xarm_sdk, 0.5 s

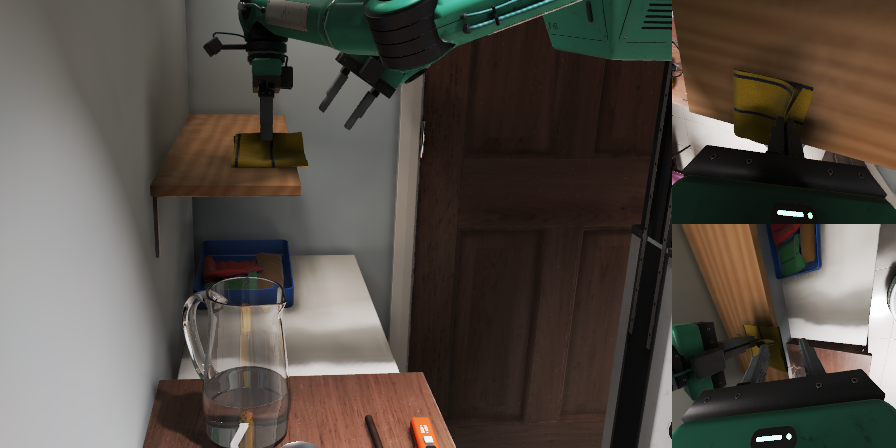R 502 -106 421, 56 0 -83, -83 0 -56, 44. L 626 -88 389, 0 21 -98, 0 -98 -21, 3. Base. Camera 639 1175 618, -10 -95 -30, -99 10 2
right.set_servo_cartesian([501.8, -106.3, 421.4, -146.1, -0.1, -90.2])
right.set_gripper_position(340)
left.set_servo_cartesian([626.2, -87.7, 389.4, -168.0, -0.2, 0.2])
left.set_gripper_position(21)
base.move(0.0, 0.0, 0.0)

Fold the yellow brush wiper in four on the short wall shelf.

right.set_servo_cartesian([501.8, -106.1, 421.3, -146.1, -0.2, -90.2])
right.set_gripper_position(344)
left.set_servo_cartesian([626.2, -91.6, 383.6, -168.1, -0.2, 0.2])
left.set_gripper_position(29)
base.move(0.0, -0.1, 0.0)
